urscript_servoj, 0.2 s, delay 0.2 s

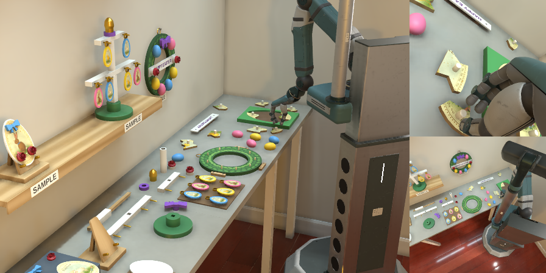R joints -29 45 143 -44 2, 377 193 55, -1 2 -100, 89 46 0, 18, tips 15 30 124, 24 63 125, 6 63 125. Torso joints 682. Base. Camera -1917 1357 1046, 87 -31 -39, -33 -94 1
servoj([-0.5023, 0.7832, 2.4889, -0.7748, 0.0308])
rq_move(208)
set_thumb([0.015, 0.030, 0.124])
set_index([0.024, 0.063, 0.125])
set_middle([0.006, 0.063, 0.125])
set_torso([0.682])
set_base([0.000, 0.000, 0.0000])

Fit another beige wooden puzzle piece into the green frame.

servoj([-0.5084, 0.8068, 2.4809, -0.7914, 0.0002])
rq_move(207)
set_thumb([0.015, 0.030, 0.125])
set_index([0.024, 0.064, 0.125])
set_base([0.000, 0.000, 0.0001])
